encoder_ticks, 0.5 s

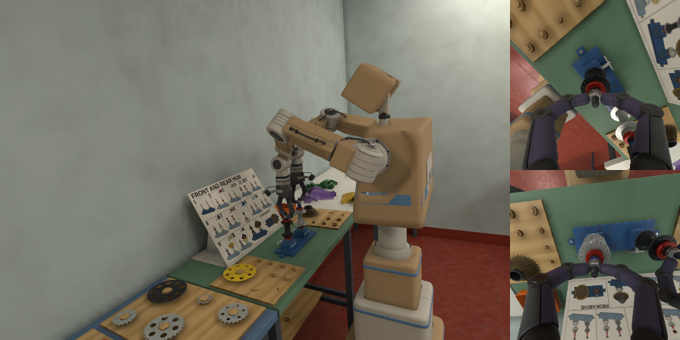R joints 111 -4 -112 80 -70 24 93, 402 -56 971, 0 0 -100, 15 99 0, 11, tips 0 -15 129, 0 13 130. L joints 118 -5 -128 87 -50 28 -30, 404 73 950, 0 -1 -100, 84 -55 1, 14, tips 0 16 129, 0 -15 131. Torso joints 519. Base. Camera -198 1174 1426, 54 -81 -20, -84 -53 -11
3314,2002,771,2957,1251,2320,3103,11,0,-15,129,0,13,130,3387,1995,591,3041,1477,2366,1705,14,0,16,129,0,-15,131,519,0,0,2048

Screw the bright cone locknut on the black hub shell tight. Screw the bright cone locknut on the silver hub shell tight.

3307,2005,783,2951,1236,2313,3713,16,0,-18,130,0,16,131,3398,1989,572,3044,1501,2377,1096,18,0,19,129,0,-18,131,518,0,0,2048
